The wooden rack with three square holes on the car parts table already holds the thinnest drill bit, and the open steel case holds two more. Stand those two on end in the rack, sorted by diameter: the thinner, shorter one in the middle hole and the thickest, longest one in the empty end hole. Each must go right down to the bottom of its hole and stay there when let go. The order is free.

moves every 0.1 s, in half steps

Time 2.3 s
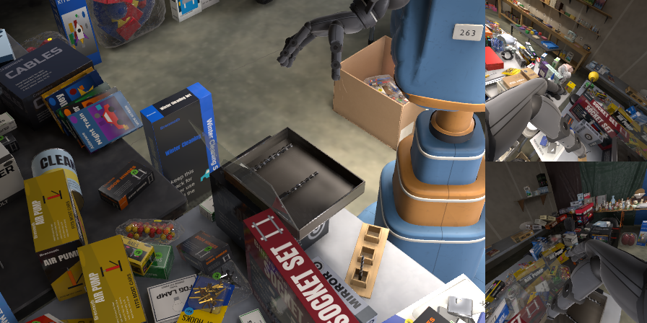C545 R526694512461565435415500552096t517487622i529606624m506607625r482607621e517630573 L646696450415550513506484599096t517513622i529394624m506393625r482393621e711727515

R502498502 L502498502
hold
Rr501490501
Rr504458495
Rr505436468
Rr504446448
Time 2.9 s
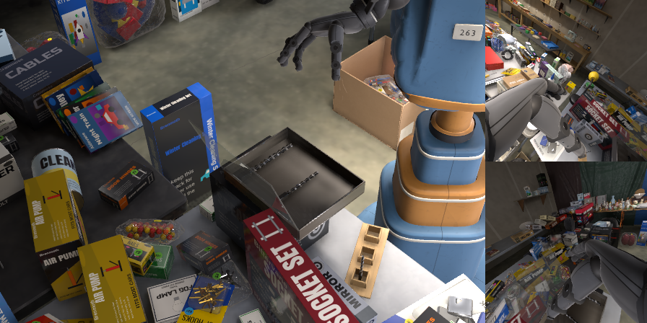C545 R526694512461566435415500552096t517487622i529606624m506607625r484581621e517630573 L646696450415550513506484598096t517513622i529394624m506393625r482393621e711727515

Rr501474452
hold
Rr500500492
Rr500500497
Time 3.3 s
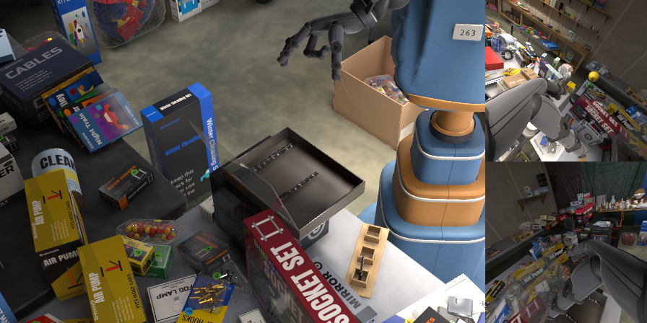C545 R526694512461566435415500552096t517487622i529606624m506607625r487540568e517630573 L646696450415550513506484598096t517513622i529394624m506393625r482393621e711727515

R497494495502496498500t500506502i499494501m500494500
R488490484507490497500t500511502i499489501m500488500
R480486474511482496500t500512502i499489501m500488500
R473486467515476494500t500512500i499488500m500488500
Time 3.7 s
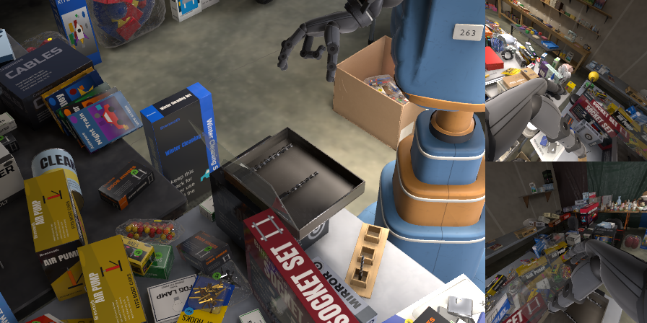C545 R524693509465568436412500547087t517494624i528597625m506599625r487540567e514633577 L646696450415550513506484598096t517513622i529394624m506393625r482393621e711727515

R469484467517472495500t500510500i499488500m500488500
R467484468517466497500t500509500i499489500m500488500
R466486472516464499500t500511500i499489500m500488500
R469490479516464501500t500511500i499488500m500488500
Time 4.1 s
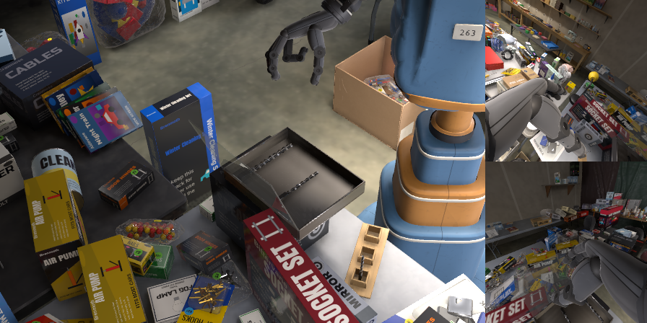C545 R517691501485579440403498522058t517508624i527582625m506583625r487540567e506640587 L646696450415550513506484598096t517513622i529394624m506393625r482393621e711727515

R476494484515462505500t500509500i499489500m500489500
R482498487515462507500t500509500i500495500m500495500
R487502490513462506500t500499500m500499500
R491504492513462508500t500506499i500495499m500496499r500500499
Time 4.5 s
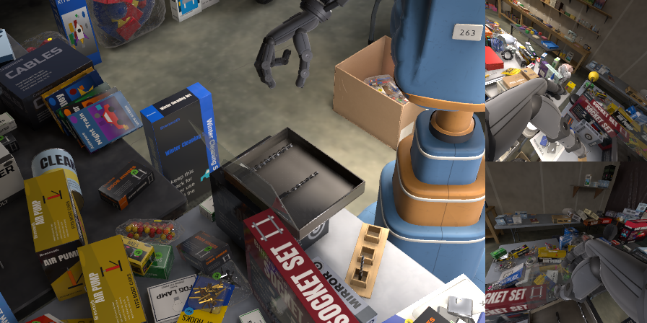C545 R513691498498585447400494493039t517518624i526573625m506574625r487540567e501650593 L646696450415550513506484598096t517513622i529394624m506393625r482393621e711727515

R497506493513464510500t500502500i500498500m500498500r500500501
R503508494511464510500t500504499i500498499r500500501
R507512493510462512500t500511498i500496499m500495499r500500498
R511514494510462512500t500502500i500499500m500499500r500500499
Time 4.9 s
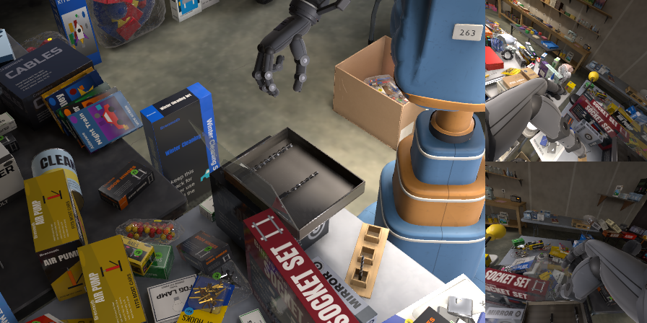C545 R513694496505590456407488464031t517522623i526570624m506571624r487540567e498657597 L646696450415550513506484598096t517513622i529394624m506393625r482393621e711727515

R513514496510464512500i500502500m500501500r500499500e493524503
R515516496510464514500i500503501m500503501r500500501
R517518497510464516500r500500501
R517520497508464515500
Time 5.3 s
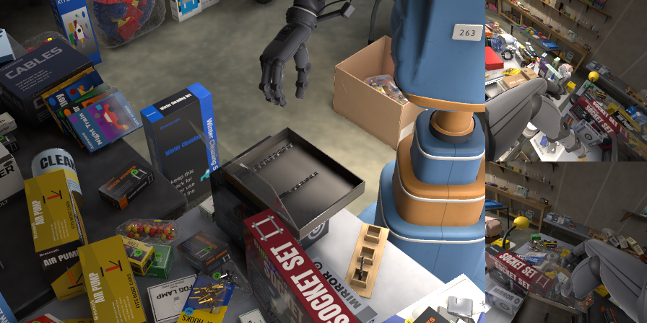C545 R515699494507593465422483439032t517523624i526571625m506572625r487540566e497661598 L646696450415550513506484598096t517513622i529394624m506393625r482393621e711727515

R517524497508462513500t500499500
R516526499508462515500
R514528500508464515500
R514530500506464515500
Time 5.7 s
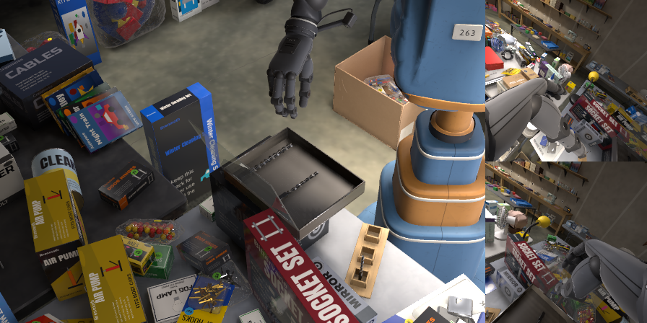C545 R518705494505596473445480419033t517522624i526571625m506572625r487540567e497662599 L646696450415550513506484598096t517513622i529394624m506393625r482393621e711727515

R514532502503464517500
R512534504503464517500
R509536506503464517500
R509538508501464516500
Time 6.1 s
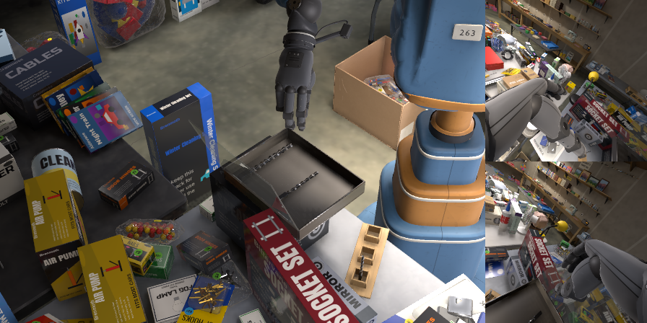C545 R520712494500597476469477408033t517522624i526571625m506572625r487540567e498661600 L646696450415550513506484598096t517513622i529394624m506393625r482393621e711727515

R508540511501464516500
R506542515501464518500
R505542519499464518500
R509542522497464518500
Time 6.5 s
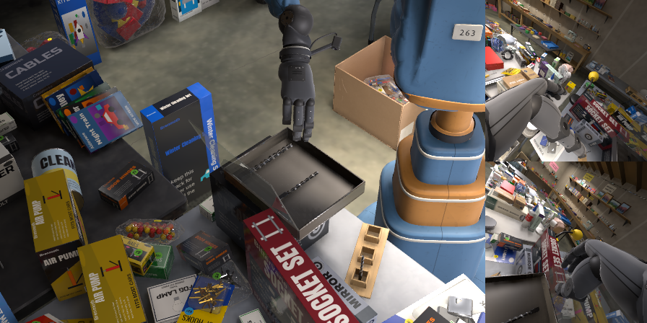C545 R521723496493597475502476403033t517522624i526571625m506572625r487540567e498658602 L646696450415550513506484598096t517513622i529394624m506393625r482393621e711727515

R510540526497464518500
R511540532499464518500
R514540537499464518500
R518540541499464518500
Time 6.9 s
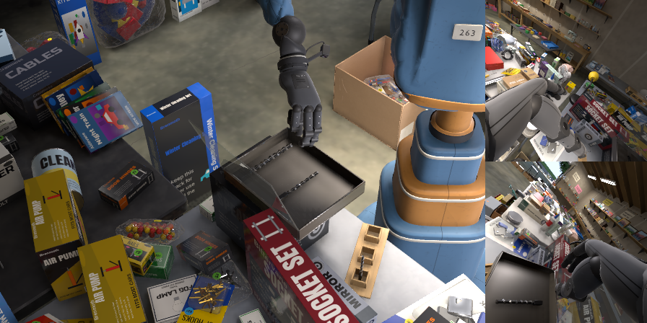C545 R523733502487595471532476408033t517522624i526571625m506572625r487540567e499657603 L646696450415550513506484598096t517513622i529394624m506393625r482393621e711727515

R523538544499466518500
R526536549499466520500
R527536543504468515500
R521538532511472508500
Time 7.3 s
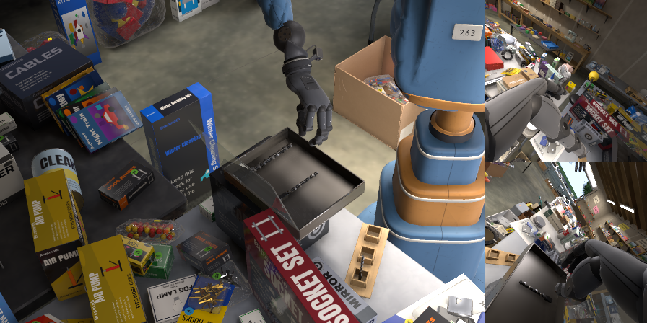C545 R527741511482593467558482420033t517522624i526571625m506572625r487540567e500657605 L646696450415550513506484598096t517513622i529394624m506393625r482393621e711727515

R510538516518482501500
R498532498519492495500
R496526489520496491500
R494526487520498487500
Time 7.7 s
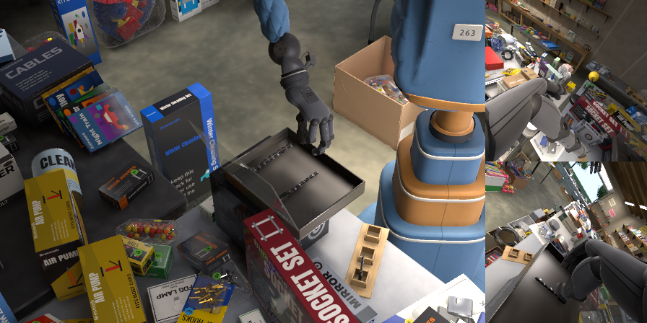C545 R528749512487597478565492424033t517522624i526571625m506572625r487540567e502649590 L646696449415550513506484599096t517513622i529394624m506393625r482393621e711727515

R492536485525498486500
R491546482525500486500
R494548487520500487500
R497540495513500492500
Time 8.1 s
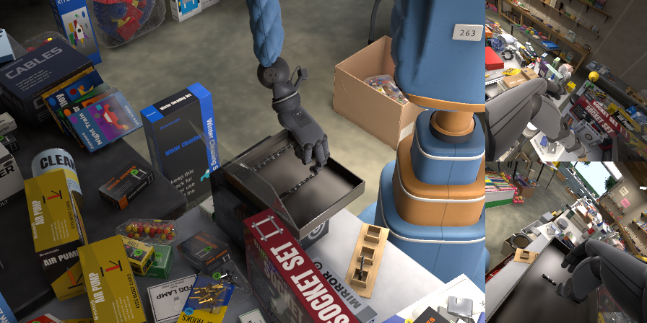C545 R526759509498600496565498424033t517522624i526571625m506572625r487540567e507647568 L646696449415550513506484598096t517513622i529394624m506393625r482393621e711727515

R500526500509500495500
R502512502
hold
R502498502
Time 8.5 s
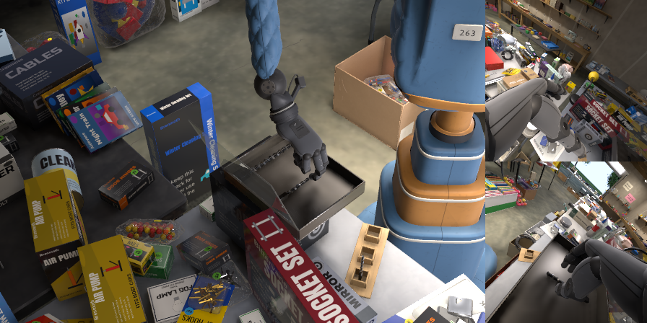C545 R526763508500600500565500424033t517522624i526571625m506572625r487540567e507650564 L646696450415550513506484599096t517513622i529394624m506393625r482393621e711727515

hold
hold
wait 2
R503494505
hold
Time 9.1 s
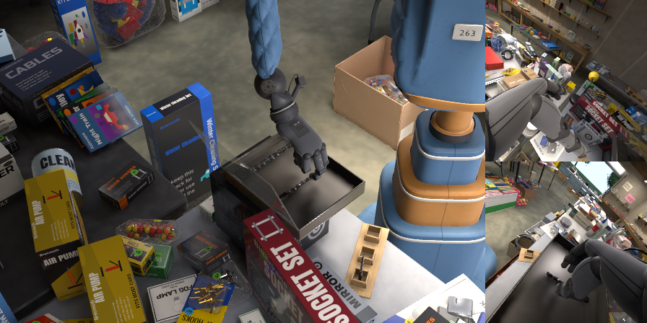C545 R526763509500600500565500424033t517522624i526571625m506572625r487540567e507650564 L646696450415550513506484598096t517513622i529394624m506393625r482393621e711727515

hold
R502496502
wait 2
R502498502
R500500498
R499504496
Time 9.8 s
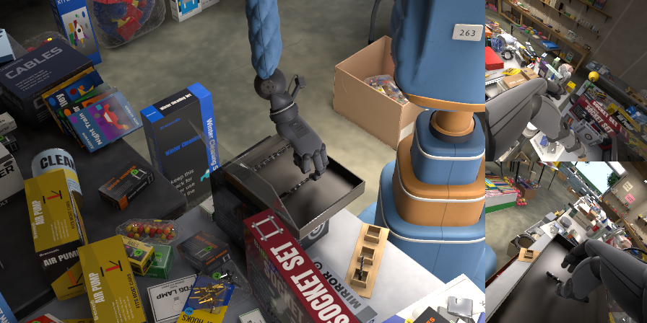C545 R526764508500600500565500424033t517522624i526571625m506572625r487540567e507650564 L646696450415550513506484598096t517513622i529394624m506393625r482393621e711727515

R499504496500498500500
R500504498
R502506500
R502508502
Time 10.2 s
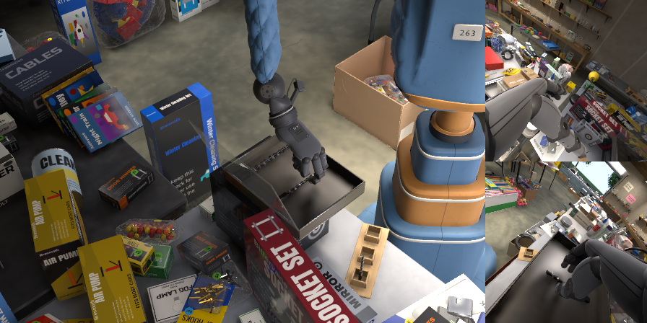C545 R525766507500600500565500424033t517522624i526571625m506572625r487540567e507652562 L646696450415550513506484598096t517513622i529394624m506393625r482393621e711727515

R502508502
R502508502500500500500
R502508502
R504508503
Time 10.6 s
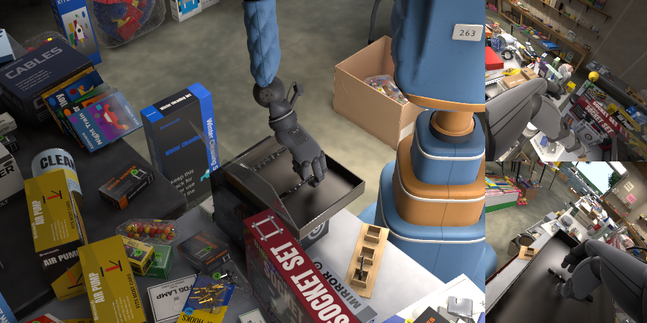C545 R525768507500600500565500424033t517522624i526571625m506572625r487540567e506654562 L646696450415550513506484598096t517513622i529394624m506393625r482393621e711727515

R504508503
R502508502
R502508502
R502508502
